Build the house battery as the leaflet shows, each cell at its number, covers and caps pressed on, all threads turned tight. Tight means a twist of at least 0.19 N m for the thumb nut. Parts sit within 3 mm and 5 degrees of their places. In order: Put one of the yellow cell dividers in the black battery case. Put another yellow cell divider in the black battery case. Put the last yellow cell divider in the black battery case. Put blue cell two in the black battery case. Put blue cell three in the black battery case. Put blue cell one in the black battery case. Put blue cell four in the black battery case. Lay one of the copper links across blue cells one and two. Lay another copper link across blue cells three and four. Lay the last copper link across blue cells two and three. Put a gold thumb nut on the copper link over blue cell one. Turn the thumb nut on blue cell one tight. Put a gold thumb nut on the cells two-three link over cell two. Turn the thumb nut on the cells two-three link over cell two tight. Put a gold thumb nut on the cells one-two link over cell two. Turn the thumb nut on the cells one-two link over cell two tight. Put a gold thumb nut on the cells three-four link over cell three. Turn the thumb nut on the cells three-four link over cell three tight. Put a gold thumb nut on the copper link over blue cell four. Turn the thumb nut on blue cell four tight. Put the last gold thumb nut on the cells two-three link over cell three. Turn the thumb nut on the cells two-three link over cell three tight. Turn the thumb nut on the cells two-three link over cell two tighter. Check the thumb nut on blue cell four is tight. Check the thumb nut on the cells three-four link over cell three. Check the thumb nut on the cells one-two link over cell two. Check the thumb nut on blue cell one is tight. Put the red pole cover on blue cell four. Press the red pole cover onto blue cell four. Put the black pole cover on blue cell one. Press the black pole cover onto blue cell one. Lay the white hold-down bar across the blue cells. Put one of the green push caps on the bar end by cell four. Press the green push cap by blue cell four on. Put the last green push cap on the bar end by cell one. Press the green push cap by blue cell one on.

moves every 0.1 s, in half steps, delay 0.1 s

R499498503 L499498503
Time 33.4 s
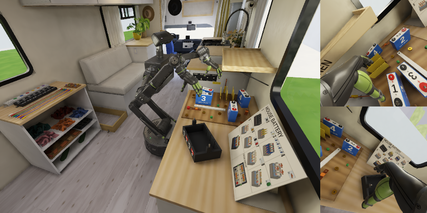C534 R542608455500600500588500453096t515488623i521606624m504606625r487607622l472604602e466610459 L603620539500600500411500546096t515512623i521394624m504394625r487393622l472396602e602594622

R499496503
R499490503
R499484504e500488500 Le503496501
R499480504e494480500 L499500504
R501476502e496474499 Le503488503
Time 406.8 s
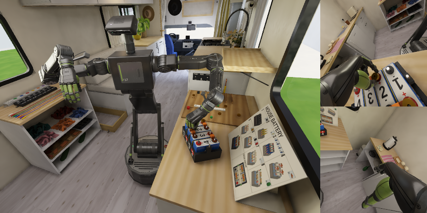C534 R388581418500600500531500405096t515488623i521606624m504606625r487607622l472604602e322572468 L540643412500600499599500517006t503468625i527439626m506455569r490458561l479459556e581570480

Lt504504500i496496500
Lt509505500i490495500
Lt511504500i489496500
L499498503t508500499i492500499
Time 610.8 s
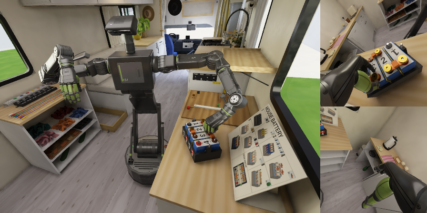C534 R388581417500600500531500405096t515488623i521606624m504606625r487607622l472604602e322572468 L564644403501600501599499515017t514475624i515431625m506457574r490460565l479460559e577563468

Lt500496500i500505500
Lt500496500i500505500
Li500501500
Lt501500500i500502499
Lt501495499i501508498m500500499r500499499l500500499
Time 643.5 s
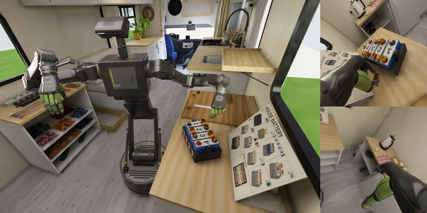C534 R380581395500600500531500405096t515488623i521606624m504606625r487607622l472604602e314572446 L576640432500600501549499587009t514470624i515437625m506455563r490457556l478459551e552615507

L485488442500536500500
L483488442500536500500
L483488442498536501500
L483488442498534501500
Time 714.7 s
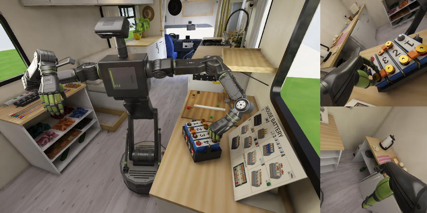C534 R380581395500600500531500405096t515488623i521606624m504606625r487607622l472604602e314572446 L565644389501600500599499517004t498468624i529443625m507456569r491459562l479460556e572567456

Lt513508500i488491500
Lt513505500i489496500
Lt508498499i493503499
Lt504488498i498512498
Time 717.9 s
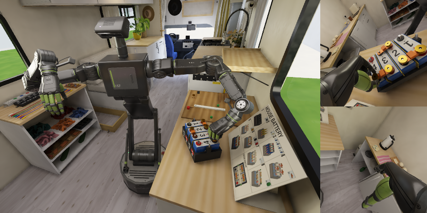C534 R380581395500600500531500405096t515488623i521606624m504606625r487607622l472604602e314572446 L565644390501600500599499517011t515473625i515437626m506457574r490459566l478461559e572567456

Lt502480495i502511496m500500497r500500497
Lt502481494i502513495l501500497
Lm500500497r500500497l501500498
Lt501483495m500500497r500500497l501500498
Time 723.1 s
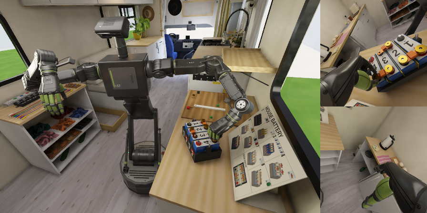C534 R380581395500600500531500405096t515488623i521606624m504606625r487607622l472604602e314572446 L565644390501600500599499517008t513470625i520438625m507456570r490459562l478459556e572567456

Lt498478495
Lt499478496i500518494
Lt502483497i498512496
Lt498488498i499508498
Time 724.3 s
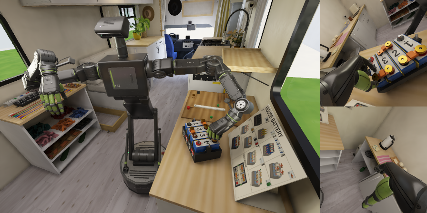C534 R380581395500600500531500405096t515488623i521606624m504606625r487607622l472604602e314572446 L565644390501600500599499517014t511473625i518432625m507456570r490459562l478459556e572567456

Lt505501499i497499500m500501504r500501503l500500502
Lt507502499i493498500r500501503
Lt507504499i495497500
Lt503505499i498496500l501501502
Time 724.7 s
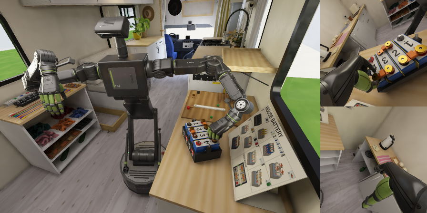C534 R380581395500600500531500405096t515488623i521606624m504606625r487607622l472604602e314572446 L565644390501600500599499517014t514474625i516432625m507457574r490460565l478460558e572567456

Lt501504500
hold
hold
L499492503
L499482503
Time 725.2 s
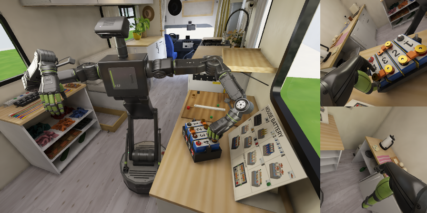C534 R380581395500600500531500405096t515488623i521606624m504606625r487607622l472604602e314572446 L565644390501600500599499517021t515478624i515429625m507457574r490460566l479461559e572567456

L496454501e506536530
L497430503e506556534
L499444504e502538518
Le499508504
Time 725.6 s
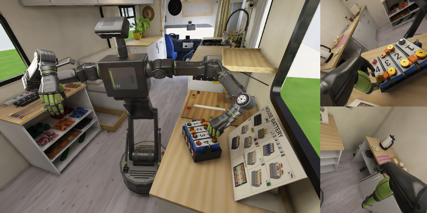C534 R380581395500600500531500405096t515488623i521606624m504606625r487607622l472604602e314572446 L565634390500600500599500517021t515478624i515429625m507457574r490460566l479461559e573576462

hold
hold
hold
B501497507
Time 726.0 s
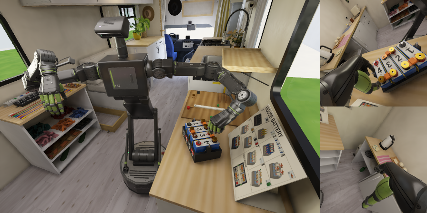C534 R380581395500600500531500405096t515488623i521606624m504606625r487607622l472604602e314572446 L565633390500600500599500517021t515478624i515429625m507457574r490460566l479461559e573575461

B503491519
B506485534
L492494501499500498500 B509479547
B511474558
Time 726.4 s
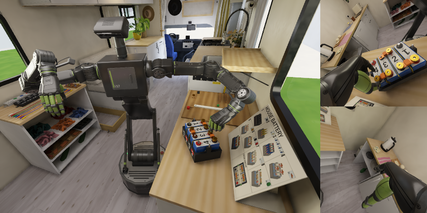C534 R383580390499600500538500408096t515488623i521606624m504606625r487607622l472604602e312572433 L568633398500600500597500524021t515478624i515429625m507457574r490460566l479461559e569576472

B512470566
B513469570
B514468573
B514469570
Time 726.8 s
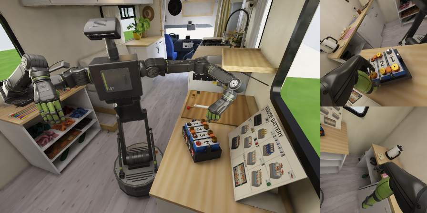C534 R388581377500600500554500416096t515488623i521606624m504606625r487607622l472604602e311572410 L569632417501600500591499541021t515478624i515429625m507457574r490460566l479461559e559576489

B513471565
B511475557
B509480547
B506485534
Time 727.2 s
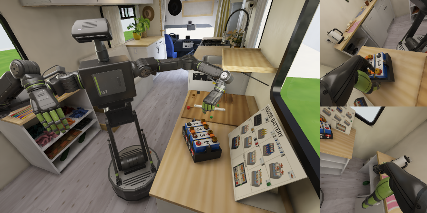C534 R397581362500600500569500428096t515488623i521606624m504606625r487607622l472604602e316572380 L566632438501600501581499558021t515478624i515429625m507457574r490460566l479461559e543577507

B503492519
hold
hold
hold
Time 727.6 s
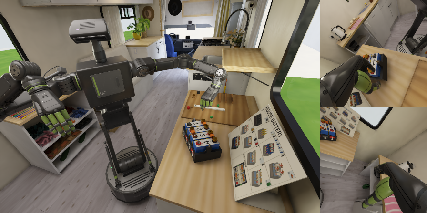C534 R402581359500600500574500433096t515488623i521606624m504606625r487607622l472604602e320572371 L566632446501600500577499564021t515478624i515429625m507457574r490460566l479461559e537576513

hold
hold
hold
L496504525500492500500t500502500i500497500e486562520
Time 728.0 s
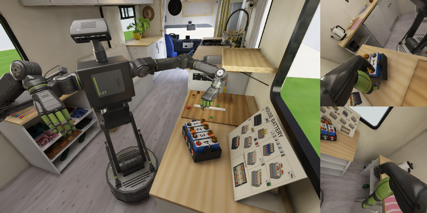C534 R403581360500600500574500433096t515488623i521606624m504606625r487607622l472604602e320572371 L566633446501600500577499563021t515478624i515429625m507457574r490460566l479461559e538576513

L498512552500482500500e468600541
L501518580500474500500e453598553
L505518596500468500500e444580557
L505522600500466500500
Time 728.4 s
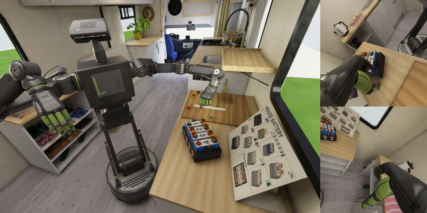C534 R402581360500600500574500433096t515488623i521606624m504606625r487607622l472604602e320572371 L566636459500600500567500574024t515480624i515426625m507457574r490460566l479461559e528596523

L504522599502466499500
L503522597503468501500
L503520597501468502500
L503520597500468500500e449520540
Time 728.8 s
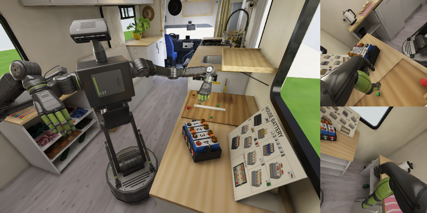C534 R402581360500600500574500433096t515488623i521606624m504606625r487607622l472604602e320572371 L567641481499600500546500589024t515480624i515426625m507457574r490460566l479461559e516607533

L503522597502466499500
L503522597502466499500
L503522597500468500500
L501520597500468500500
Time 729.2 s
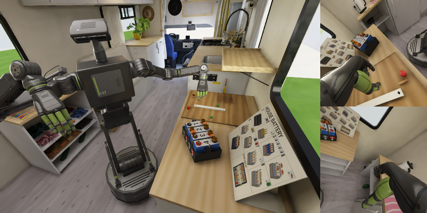C534 R402581360500600500574500433096t515488623i521606624m504606625r487607622l472604602e320572371 L567646500499600500525500597024t515480624i515426625m507457574r490460566l479461559e507609538

L502520595502468499500
L502520595502468499500
L503520597502468499500
L502520599502468499500
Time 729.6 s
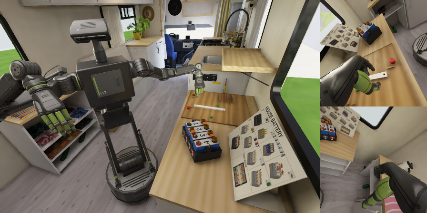C534 R402581360500600500574500433096t515488623i521606624m504606625r487607622l472604602e320572371 L568651524499600500497500600024t515480624i515426625m507457574r490460566l479461559e498611543

L501520597502468499500
L501520597502468499500
L502518593502468499500
L503516578502472499500
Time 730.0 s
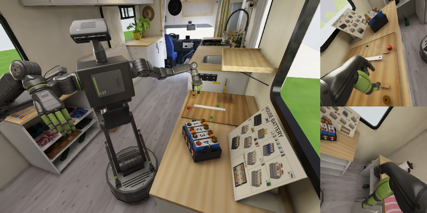C534 R402581360500600500574500433096t515488623i521606624m504606625r487607622l472604602e320572371 L568656546499600500473499596024t515480624i515426625m507457574r490460566l479461559e497608546

L501512561502478499500
L502506533
hold
hold
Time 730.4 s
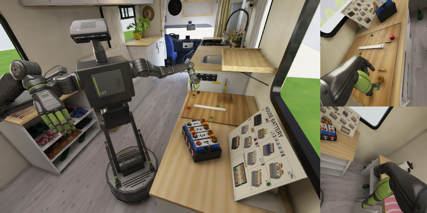C534 R402580360500600500574500433096t515488623i521606624m504606625r487607622l472604602e320572371 L568659557499600500461499592024t515480624i515426625m507457574r490460566l479461559e498606546

hold
hold
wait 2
L501496496
hold
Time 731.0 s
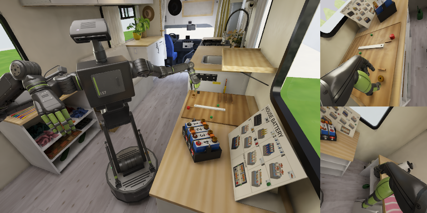C534 R402581360500600500574500433096t515488623i521606624m504606625r487607622l472604602e320572371 L568659557499600501461499592024t515480624i515426625m507457574r490460566l479461559e498606546

hold
L499498498
hold
L501504497
L507518495
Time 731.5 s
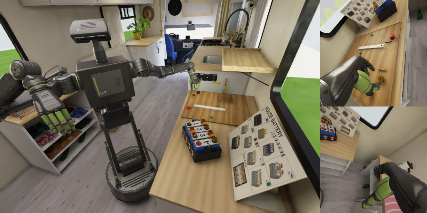C534 R402581360500600500574500433096t515488623i521606624m504606625r487607622l472604602e320572371 L568659557499600501461499592024t515480624i515426625m507457574r490460566l479461559e498607546

L507528495
L503532497
L499532498
L499534498
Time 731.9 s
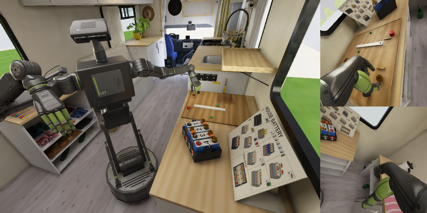C534 R402581360500600500574500433096t515488623i521606624m504606625r487607622l472604602e320572371 L569665556499600501461499592024t515480624i515426625m507457574r490460566l479461559e501608544

L499528498
L497516499
L497506499
hold
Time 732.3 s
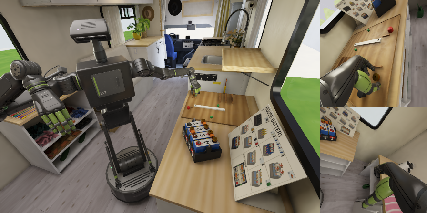C534 R402581360500600500574500433096t515488623i521606624m504606625r487607622l472604602e320572371 L569671556499600501461499592024t515480624i515426625m507457574r490460566l479461559e502609542

hold
hold
Lt500494500i500505500
hold
Lt500494500i500505500
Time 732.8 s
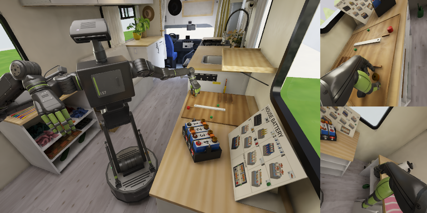C534 R402581360500600500574500433096t515488623i521606624m504606625r487607622l472604602e320572371 L569671556499600501461499592018t515476625i515429625m507457574r490460566l479461559e502609542

Lt500495500i500505500
Lt500496500i500505500
Lt500496500i500505500
Lt500496500i500505500
